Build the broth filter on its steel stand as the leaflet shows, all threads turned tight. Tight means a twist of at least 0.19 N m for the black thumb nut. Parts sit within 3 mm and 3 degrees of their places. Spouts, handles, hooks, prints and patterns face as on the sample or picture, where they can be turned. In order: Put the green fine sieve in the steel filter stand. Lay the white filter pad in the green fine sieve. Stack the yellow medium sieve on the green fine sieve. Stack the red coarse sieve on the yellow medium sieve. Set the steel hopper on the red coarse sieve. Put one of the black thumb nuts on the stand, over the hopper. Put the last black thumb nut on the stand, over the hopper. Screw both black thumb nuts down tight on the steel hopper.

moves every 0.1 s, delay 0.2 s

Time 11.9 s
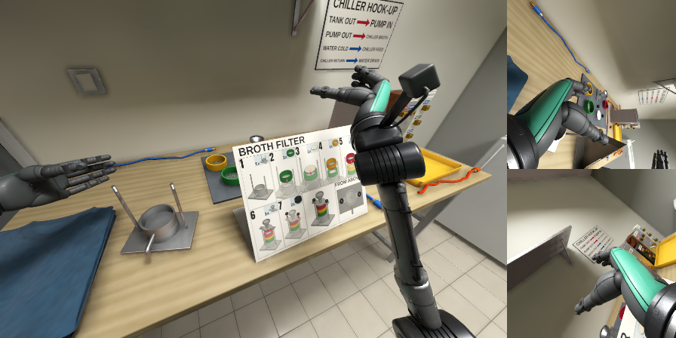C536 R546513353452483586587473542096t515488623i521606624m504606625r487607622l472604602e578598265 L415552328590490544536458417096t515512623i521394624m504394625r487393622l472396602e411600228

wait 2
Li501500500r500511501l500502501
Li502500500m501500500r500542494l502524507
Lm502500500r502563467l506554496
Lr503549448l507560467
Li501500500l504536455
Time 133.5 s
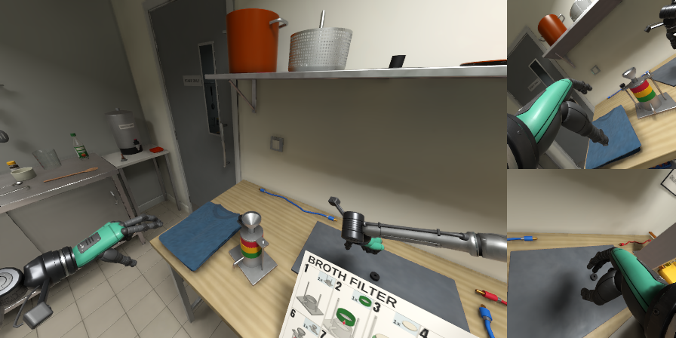C528 R597630352502596527599494514042t515518624i524576626m507576626r490540566l478539559e618548276 L425599332541575553454567441096t515512623i524395624m506394625r490460566l479461560e417607221

R541524488505515504500
R532531490504512504500
R520538494502507503500
R509541498e490512515
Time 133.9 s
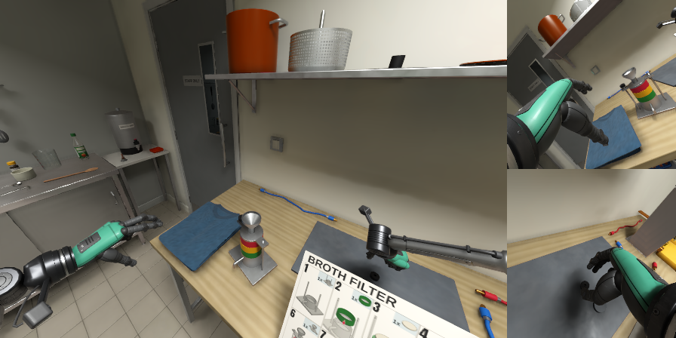C528 R615640347503594534600499492042t515518624i524576626m507576626r490540566l478539559e620550270 L425599332541575553454567441096t515512623i524395624m506394625r490460566l479461560e417607221

R502533500
R500520500
R500511499
R500504499
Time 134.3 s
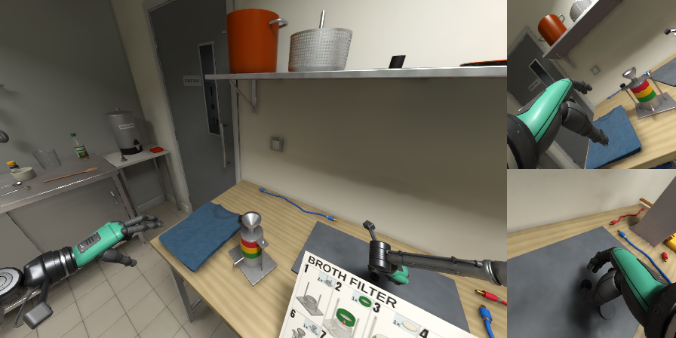C528 R618655346503594534600500490042t515518624i524576626m507576626r490540566l478539559e617554275 L425600332541575553454567441096t515512623i524395624m506394625r490460566l479461560e417607220

hold
R499500500
hold
hold
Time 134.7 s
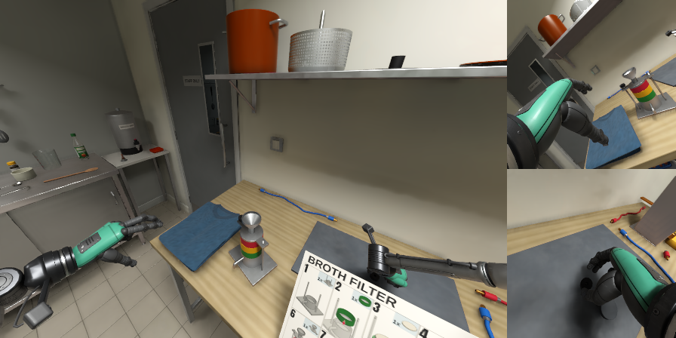C528 R617656346503594534600500490042t515518624i524576626m507576626r490540566l478539559e617555275 L425599332541575553454567441096t515512623i524395624m506394625r490460566l479461560e417607221

R500500500
hold
R500501500
R499507499500501500500
R498513498
R498515499
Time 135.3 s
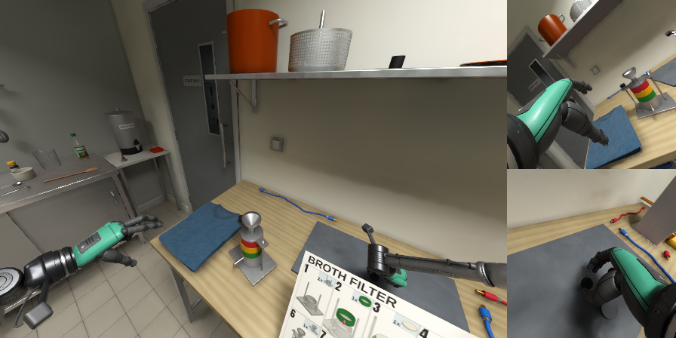C528 R617657346503594534600500490042t515518624i524576626m507576626r490540566l478539559e616556276 L425599332541575553454567441096t515512623i524395624m506394625r490460566l479461560e417607221

R499513500
R500507500
hold
R500500500
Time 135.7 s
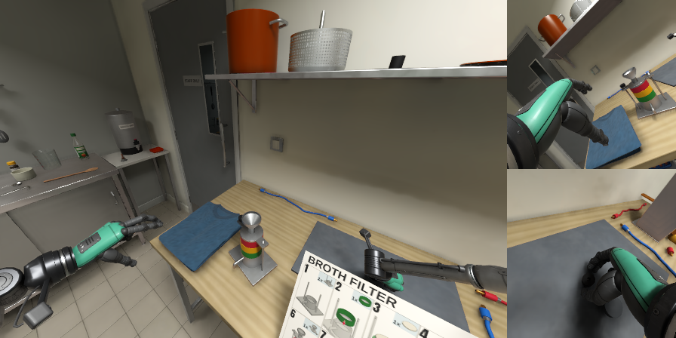C528 R617662346504594534599500490042t515518624i524576626m507575625r490540566l478539559e614558278 L425599332541575553454567441096t515512623i524395624m506394625r490460566l479461560e417607220

hold
Rt500503500i500497500m500497500
Rt500505500i500494500m500495500
hold
Rt500504500i500494500m500495500
Rt500504500i500494500m500495500
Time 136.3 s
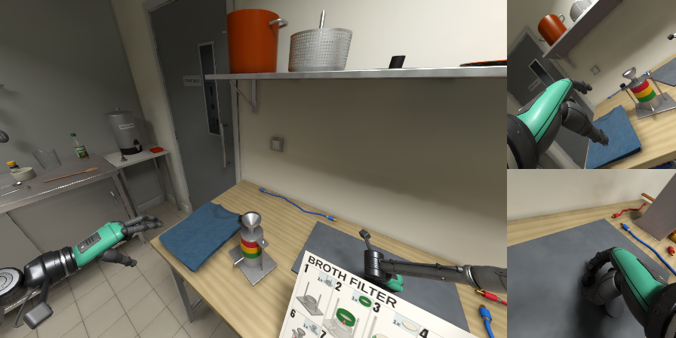C528 R617662346504594534599500490035t515522624i524571626m507572625r490540566l478539559e614558278 L425599332541575553454567441096t515512623i524395624m506394625r490460566l479461560e417607220

Rt500504500i500494500m500495500
Rt500504500i500494500m500495500
Rt500499500i500499500m500495500
Rt500502499i500498499m499499499
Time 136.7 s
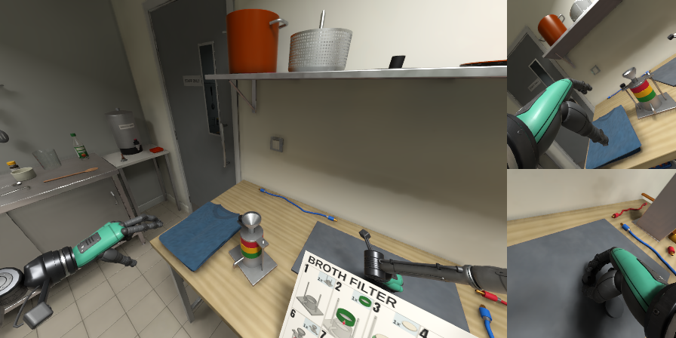C528 R617662346503594534599500490025t515525625i524565626m507566625r490540566l478539559e614558278 L425599332541575553454567441096t515512623i524395624m506394625r490460566l479461560e417607221

Rt501511497i499495498m499497498r500500499l500500499
Rt502520495i498491497m499494497r500500497l501500497
Rt502523494i498489497m500491497
Rr500500497l501501497
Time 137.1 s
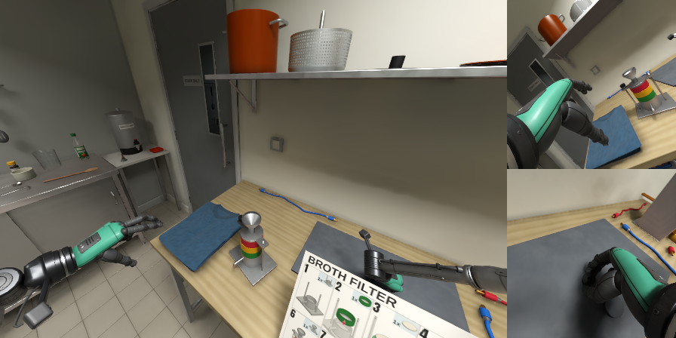C528 R617663346503594534599500490023t515526624i524564625m506564625r490540565l478539559e614558278 L425599332541575553454567441096t515512623i524395624m506394625r490460566l479461560e417607220

R500499500i498488496r500500497
Rt501513496i499490497m500494498r500500497l500500498
R500499500r500500497l500500498
Rt501514496l500500498
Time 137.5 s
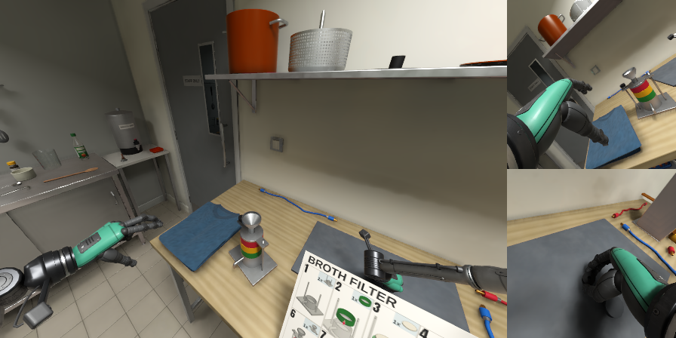C528 R617662346503594534599500490021t515528624i524564626m506564625r490540561l479540555e614558278 L425599332541575553454567441096t515512623i524395624m506394625r490460566l479461560e417607221

R500498500i498491498r500501497l500501498
R500496500
R500485500
R500472500r499501499l500501499
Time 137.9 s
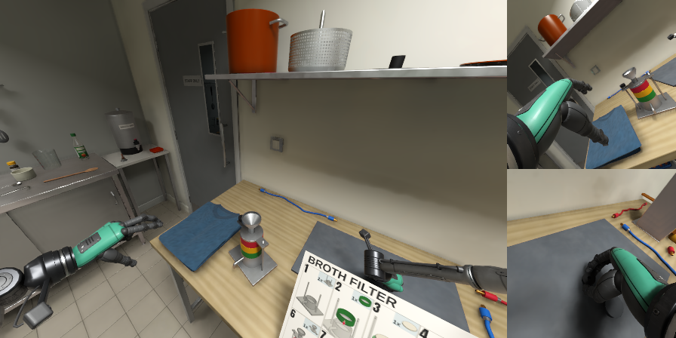C528 R617662346503594534599500490022t514527624i524564626m507564625r490541558l479540552e614558277 L425599332541575553454567441096t515512623i524395624m506394625r490460566l479461560e417607220

R494461502500498499500
R485457506500496499500t502517495i498490496m499493497r500501499l500501499
R473462511500490500500t502519495i498489496m499492497r500501499
R463469515500484500500t503521494i498488496m500491497e501491501
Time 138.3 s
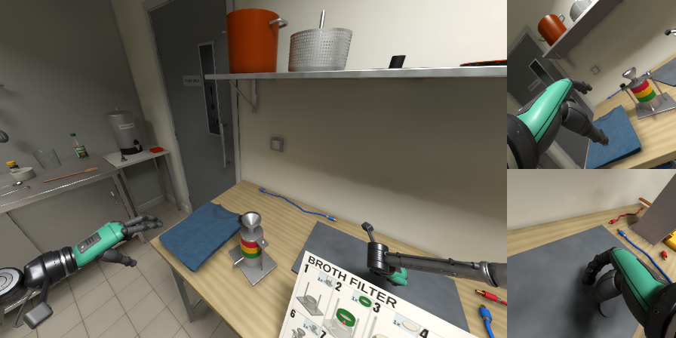C528 R615649346503594534600500492022t514527624i524564626m507564625r490542557l478542551e619552273 L425599332541575553454567441096t515512623i524395624m506394625r490460566l479461560e417607221

R457475517500481500500m500492497e498492506
R454478518500481500500r500501500e495496510
R453479519500481500500t501514496i499491497m500495498e494498511
R453479519500481500500e492497514
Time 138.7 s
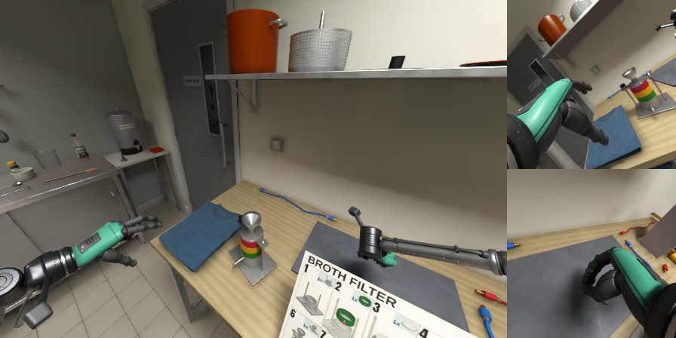C528 R598636353495594534599500515021t515527624i524564626m506564625r490543556l478542551e618549274 L425600332541575553454567441096t515512623i524395624m506394625r490460566l479461560e417607220

R453478519501482500500
R453479518501482500500
R453479519500481500500
R453478519500481500500
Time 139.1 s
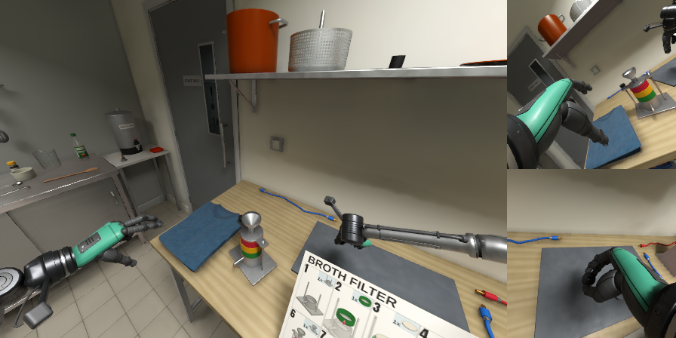C528 R578627361486594531591499541022t514527624i524563625m506564625r490543556l478542551e614548281 L425599332541575553454567441096t515512623i524395624m506394625r490460566l479461560e417607221

R453478519500482500500
R454479518500482500500e485493518
R454478519500481501500e485491517
R453478519500481501500t502516496e481492519
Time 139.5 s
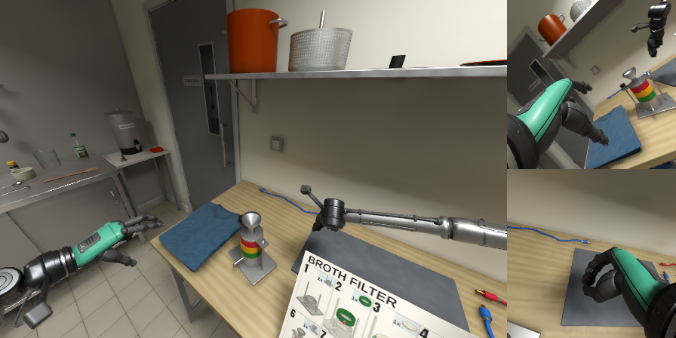C528 R557618369479594526576499565022t514527624i524563625m506564625r490543556l478542551e608546288 L425599332541575553454567441096t515512623i524395624m506394625r490460566l479461560e417607221

R453478519501482500500
R453478519501482500500t502515496
R453479519500481500500t502517495m500494497
R453478519500481500500t502519494i498490497m499493497e474493518
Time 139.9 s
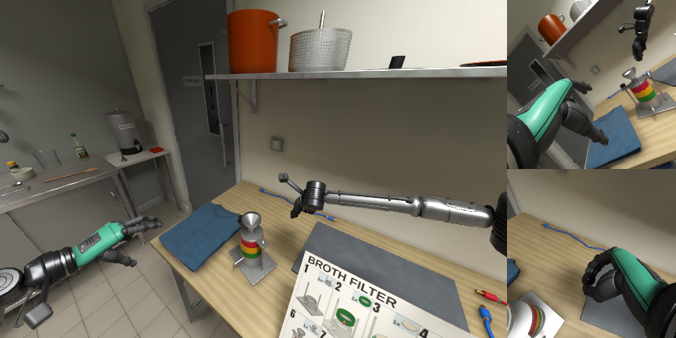C528 R536609377472594519555500583022t514527624i524563625m506564625r490543556l478542551e599544296 L425600332541575553454567441096t515512623i524395624m506394625r490460566l479461560e417607220

R453478519501482500500t503521494i498489497m499492497e474491516
R454478519501482501500e470492517
R456481518500482501500i498488496e471496514
R460483516501484500500t502520494i498487496e471497512
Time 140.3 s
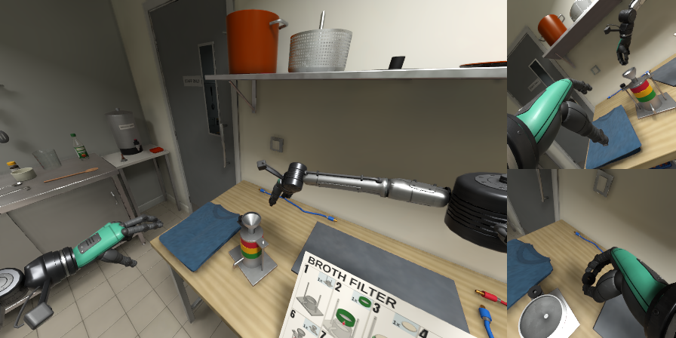C528 R515600386468594510530500595021t515528624i524564626m506564625r490543556l478542551e587540304 L425600332541575553454567441096t515512623i524395624m506394625r490460566l479461560e417608220

R473495511501490500500
R487505506500495500500
R497508502
R500503500t501514496i499491497m500495498
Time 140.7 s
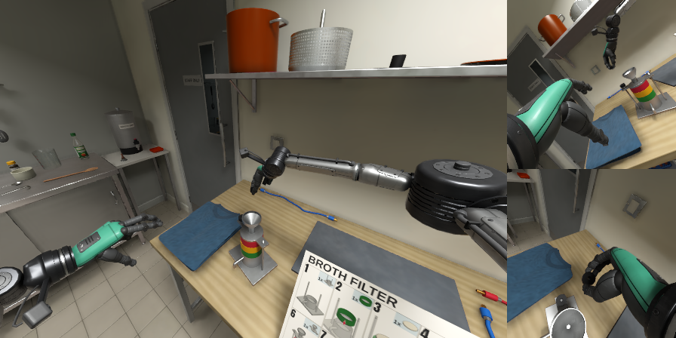C528 R501595391466594504511500599021t515528624i524564626m506564625r490543556l478542551e578540308 L425599332541575553454567441096t515512623i524395624m506394625r490460566l479461560e418607220

R501500499501500501500
hold
hold
hold
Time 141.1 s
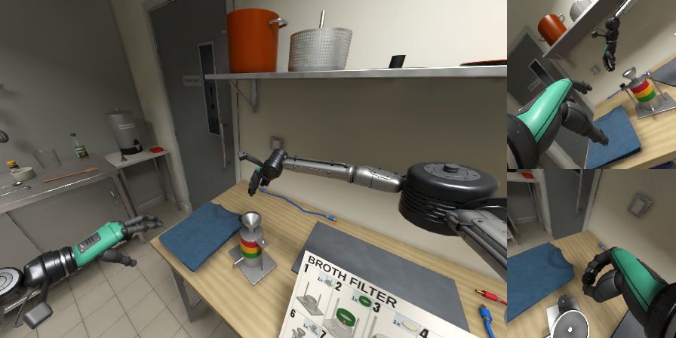C528 R500597392466594504509500600022t515527624i524564625m506564625r490543556l478542551e577541308 L425599332541575553454567441096t515512623i524395624m506394625r490460566l479461560e417607220

R500500500
B500501498
B500506492
B500512484
B500518475
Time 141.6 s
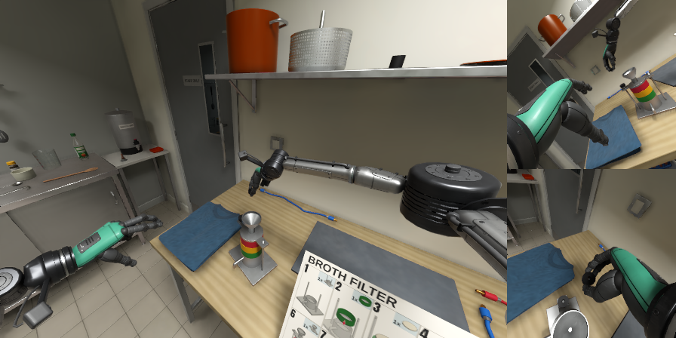C528 R500597391466594504510500600022t515527624i524564625m506564625r490543556l478542551e577541307 L425599332541575553454567441096t515512623i524395624m506394625r490460566l479461560e416607221

B500524466
B501530458
B501535451
B502540444
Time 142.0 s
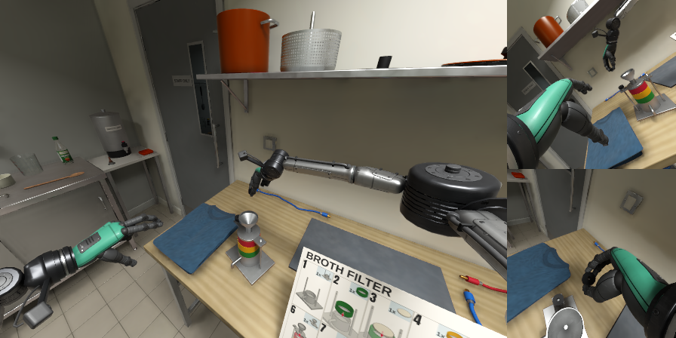C528 R500597392465594504510500600022t515527624i524564625m506564625r490543556l478542551e576541306 L425599332541575553454567441096t515512623i524395624m506394625r490460566l479461560e415607222

B502544438
B502547433
B502550429
B503554425
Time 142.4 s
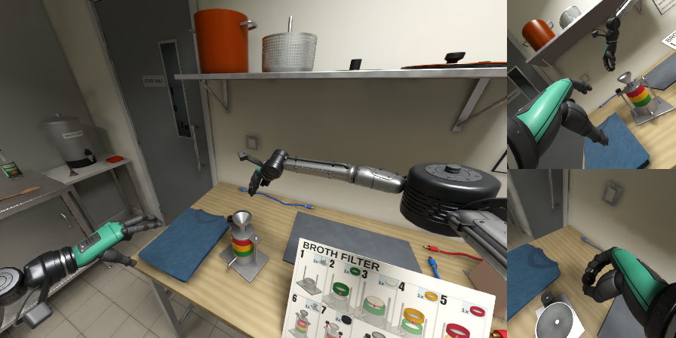C528 R500597392465594504510500600022t515527624i524564625m506564625r490543556l478542551e577541306 L425599332541575553454567441096t515512623i524395624m506394625r490460566l479461560e414607222

B503556422
B503556421
B504556421
B504556421
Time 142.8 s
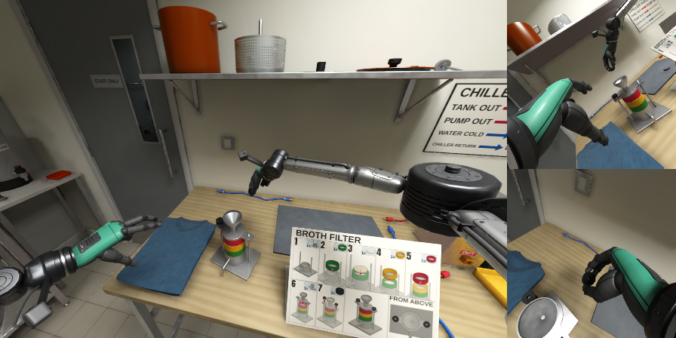C528 R500597392466594504510499600022t515527624i524564625m506564625r490543556l478542551e577541306 L425599332541575553454567441096t515512623i524395624m506394625r490460566l479461560e414607223

B503555422
B503554424
B503552427
B502548432
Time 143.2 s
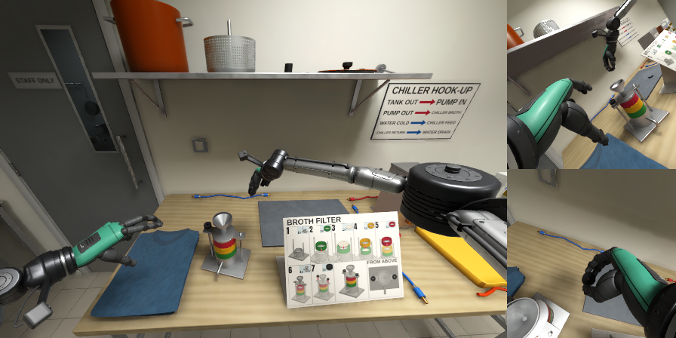C528 R500597392466594504510500600022t515527624i524564625m506564625r490543556l478542551e577541305 L425599332541575553454567441096t515512623i524395624m506394625r490460566l479461560e414607223

B502544437
B502541443
B501536450
B500530457
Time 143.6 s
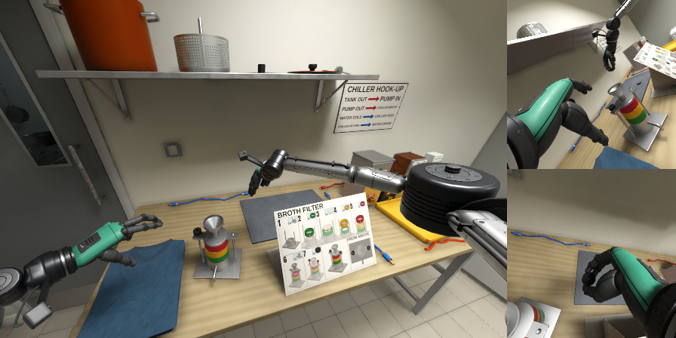C528 R501597392466594504510499600022t515527624i524564625m506564625r490543556l478542551e577541307 L425599332541574553454567441096t515512623i524395624m506394625r490460566l479461560e415607222

B500525464
B500520472
B500513481
B500507491
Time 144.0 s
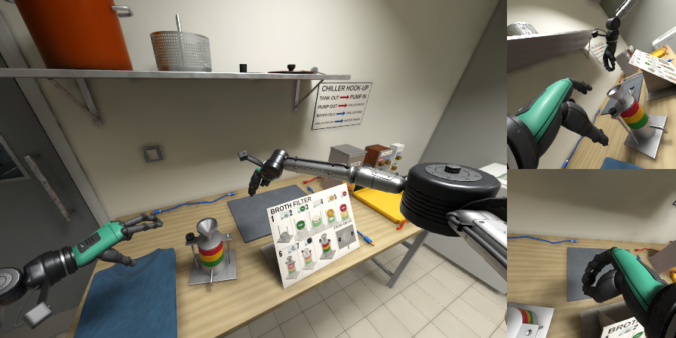C528 R501597392466594504510500600022t515527624i524564625m506564625r490543556l478542551e578541307 L425599332541574553454567441096t515512623i524395624m506394625r490460566l479461560e417607221

Rt501514496i498490497m501495498
hold
hold
hold
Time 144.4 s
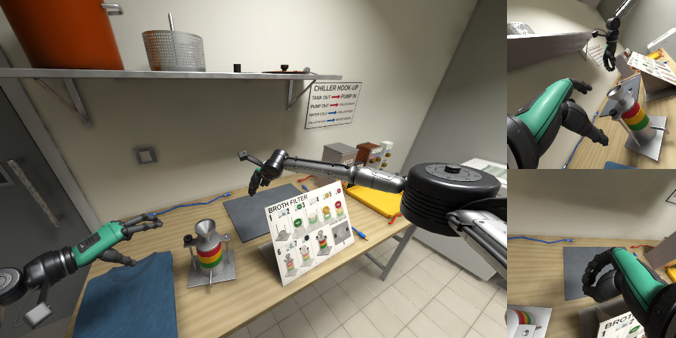C528 R500597391466594504510500600022t514527624i524564625m507564625r490543556l478542551e578541308 L425599332541575553454567441096t515512623i524395624m506394625r490460566l479461560e418607220

hold
hold
hold
hold
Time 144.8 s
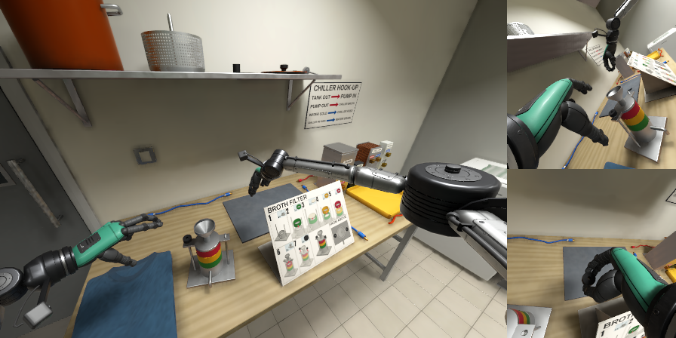C528 R500597392466594504510500600022t514527624i524563625m507564625r490543556l478542551e577541308 L425599332541575553454567441096t515512623i524395624m506394625r490460566l479461560e417607221

hold
Re500506500
Re501516499
Re501523498
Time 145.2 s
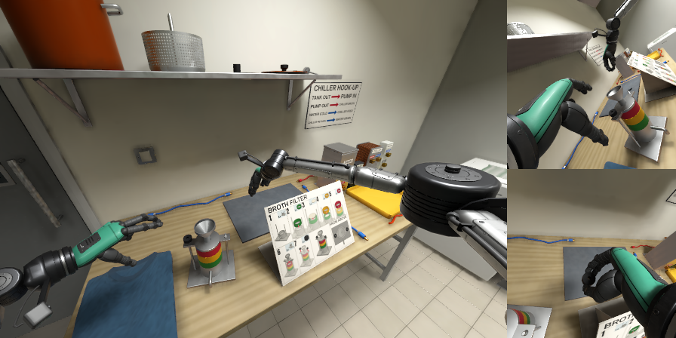C528 R500597391466594504510500600022t514527624i524563625m507564625r490543556l478542551e577542308 L425599332541575553454567441096t515512623i524395624m506394625r490460566l479461560e417607220

Re500527497
Re498526497
Re496524497
R500500500e495525496
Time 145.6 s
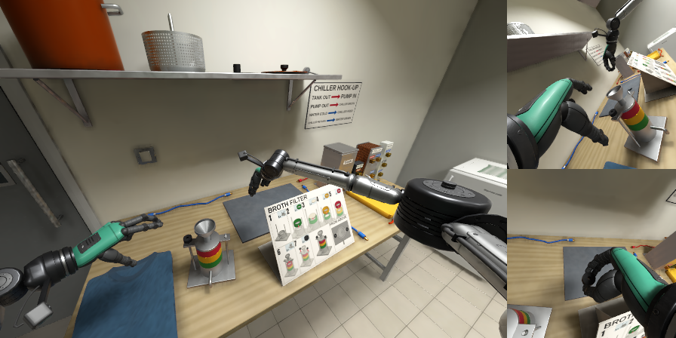C528 R500597391466594503509500600022t514527624i524563625m507564625r490543556l478542551e577552307 L425599332541575553454567441096t515512623i524395624m506394625r490460566l479461560e417607220

Re493526495
R501500500e491526494
Re489524494
Rt503515496e491518495
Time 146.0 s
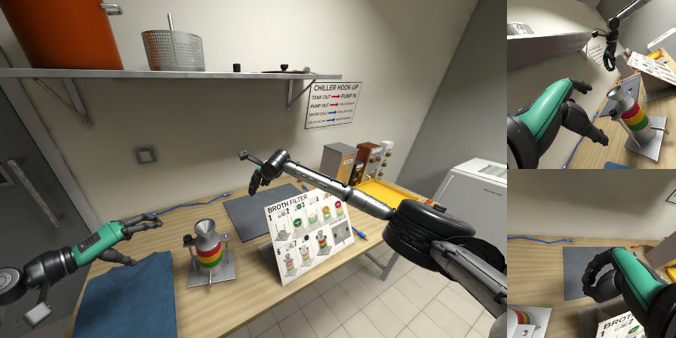C528 R500597391466594503509500600022t514527624i524563625m507564625r490543556l478542551e574563305 L425599332541575553454567441096t515512623i524395624m506394625r490460566l479461560e417607221

hold
R500500500
hold
hold
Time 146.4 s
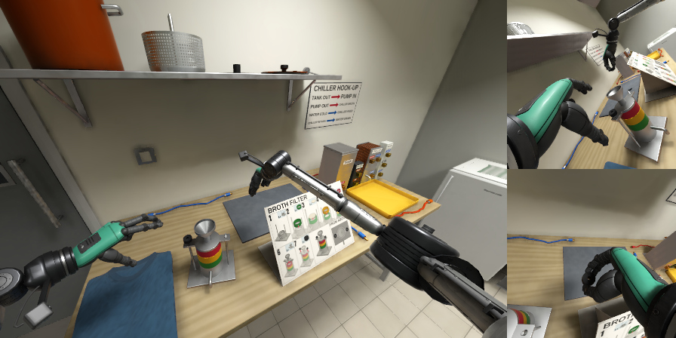C528 R500597391466594503509500600022t515527624i524564625m507564625r490543556l478542551e572568304 L425600332541575553454567441096t515512623i524395624m506394625r490460566l479461560e417607220

R496501493500496500500 L502500502498496499500t500499500i500503501m500501500
R491502486500491500500 L503501505496492497500t500494501i500510501m500507500
R487504480500486500500 L505502507493489496500t500489501i500514501m500512500
R484505476500482500500 L507503508492487496500t500485501i500512500m500512500
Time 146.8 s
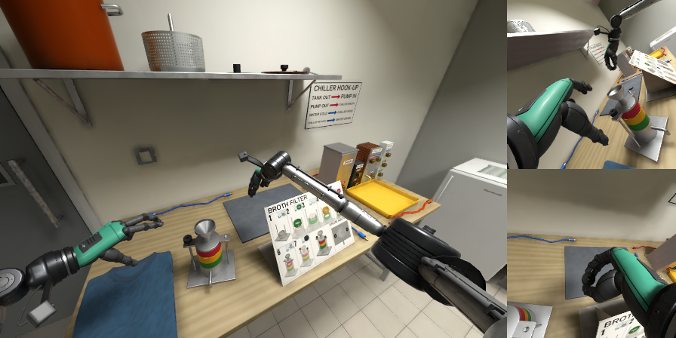C528 R499598389466594501503500600022t515527624i524564625m507564625r490543556l478542551e573569303 L425600333539575553459566437096t515510623i524399626m506396625r490460566l479461560e418608220

R482505475500481500500 L507503509492486495500t500488500i500510500m500512500
R482505475500481500500 L507502509491485495500t500488500i500511500m500512500
R482506474500481500500t501515496 L506502509491485495500t500487500i500511500m500512500
R482506474500481500500 L506502510492485495500t500487500i500511500m500512500
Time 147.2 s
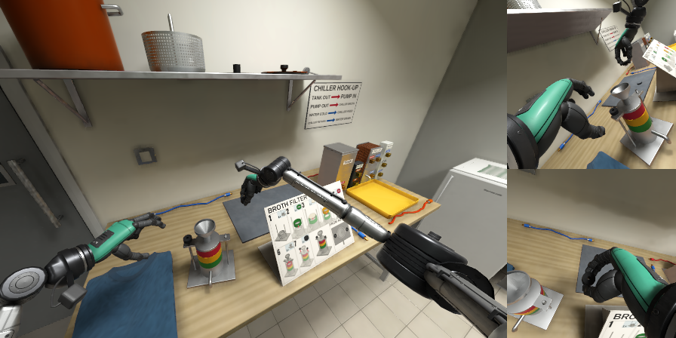C528 R491600378467594492476500597022t515527624i524564625m507564625r490543556l478542551e575571301 L428601337534580550478558422064t515493624i524416626m506413625r490460566l479461560e422609220

R482507475500481500500 L506502510492485495500t500491500i500505500m500506500
R484510477500482500500 L506503510491485495500t500498500i500504500m500505500e512504510
R487520482500486500500 L507503510491485496500t500498500m500504500e506502511
R491529488500492500500 L506503510491485496500t500497499i500504499m500503499e504502512
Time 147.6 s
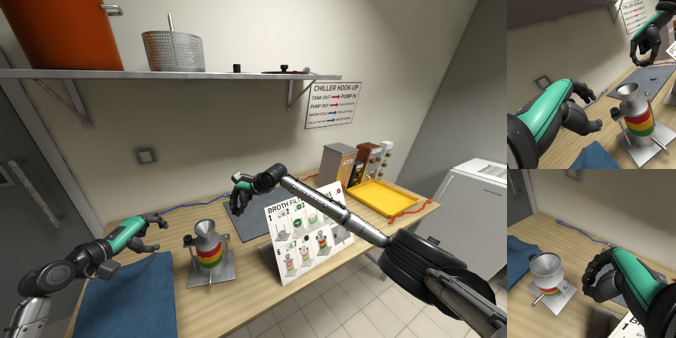C528 R484604366471594483450500586022t515527624i524564625m507564625r490543556l478542551e575573300 L430603341530583546501548413042t515481624i524425626m506424625r490460566l479461560e428611223

R495528494 L506502510491485495500t500499500i500501500m501501500e504501514
R499520498499499500500 L506503510491485495500e503500515
R500511500 L506502510491485495500i500499500e503499517
R500505500 L506503510491485495500e502498519
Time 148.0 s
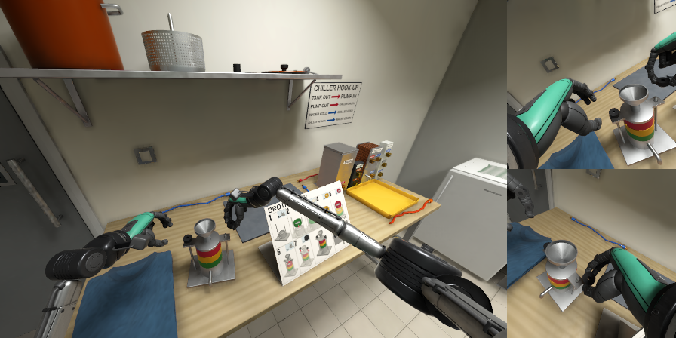C528 R481614363472594481443500582022t515527624i524564625m507564625r490543556l478542551e574577298 L433604345526588541523535409038t515480624i524427626m507426625r490460566l479461560e429611229

R500501500 L506503510491485495500t500499500e501497520
L506503510491485495500e500497522
R500500500 L506503509491485495500e499496523
L506504509491485495500e498495523
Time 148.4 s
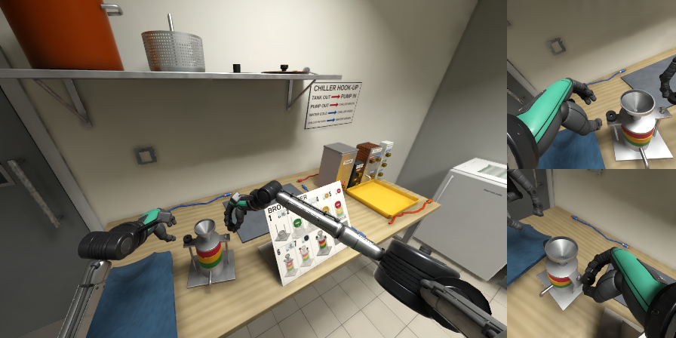C528 R481616363472594480443500582022t515527624i524564625m507564625r490543556l478542551e573578298 L435606349524591534546521414038t515480624i524427625m507426625r490460566l479461560e430610238

L505504509491485495500e497493523
L505505508491486496500e497492522
L505509507493488496500e496492518
L505512507494491497500e495494513
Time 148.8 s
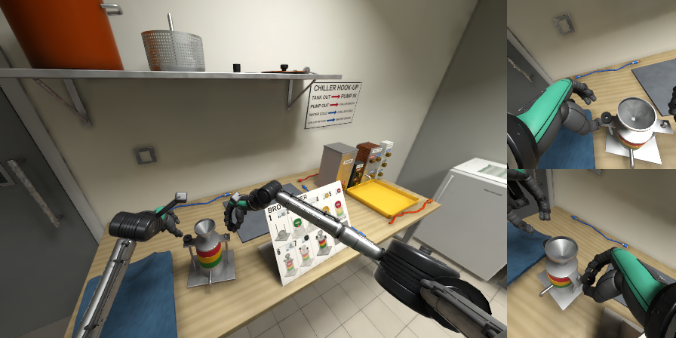C528 R481616363472594480443500582022t515527624i524564625m507564625r490543556l478542551e573578298 L438608353523593527565506424038t515480624i524427625m507426625r490460566l479461560e429607248

L503514505497495498500e497497506
L501514503499498499500
L501510501
L501505500
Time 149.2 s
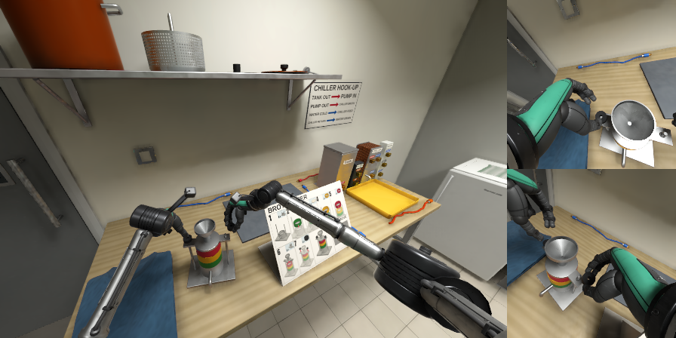C528 R481616363472594480443500582022t515527624i524564625m507564625r490543556l478542551e573578298 L439614355524594524572500431038t515480624i524427625m507426625r490460566l479461560e428606250

hold
L500500500
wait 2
R491503497500500499500 L504504500t500497500i500501500m499501500
R484506495499500498500 L508509500t500491499i500504500m499504499r500499498l500500499
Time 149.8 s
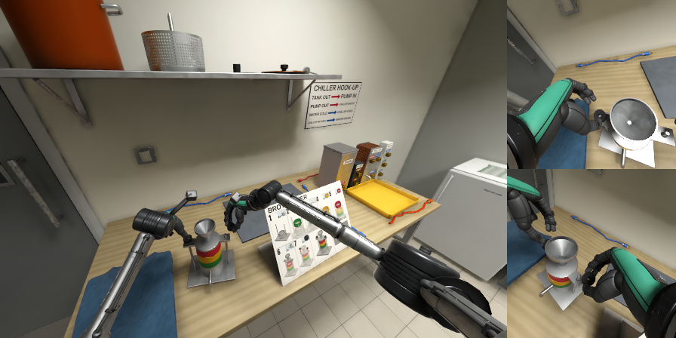C528 R481616363472594480443500582022t515527624i524564625m507564625r490543556l478542551e573578298 L439616355524594524572500431038t515480624i524427625m507426625r490460566l479461560e428606250

R485507496499500498500 L506512499t500497500i500501500m500502500r500499500l499500500
R490506498500500498500 L502512499t500502500r500500501l500500501
R496506499 L500511500l500500501
R499505499 L500509500
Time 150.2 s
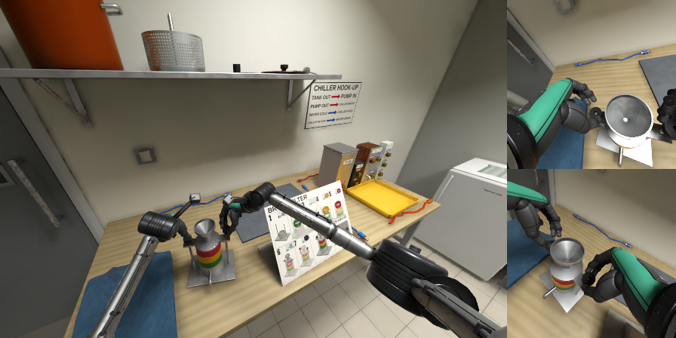C528 R476618362474594479443503582022t515527624i524564625m507564625r490543556l478542551e568578299 L441619355524594524572500431031t515475624i524429625m506429625r490459565l478461559e429607249

R501505499 L501505500
R500505500t503515496
R500503500 L500500500
hold
